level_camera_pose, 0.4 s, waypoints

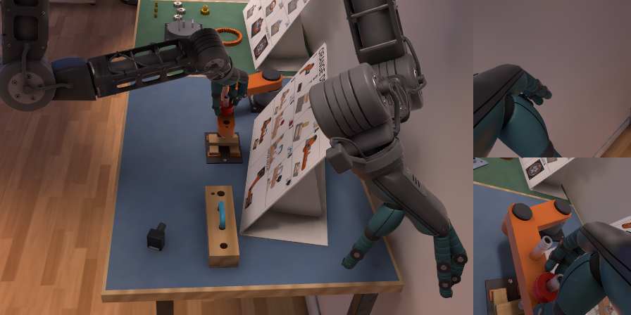R 24 730 1042, -1 100 0, 57 0 82, 44, tips 15 17 125, 24 77 125, 7 77 125, -10 41 66. L 234 513 394, -7 96 -27, -96 1 29, 96, tips 15 12 123, 21 -106 124, 4 -106 125, -13 -107 122. Camera 1628, 4 65 76, 100 -7 0
R506683511499600500557500582044t500500500i500500500m500500500r500500500 L559628348493596473404501529096t500500500i500500500m500500500r500500500

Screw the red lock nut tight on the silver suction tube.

R506683510500600500557500582031t500507500i500492500m500492500 L558628349
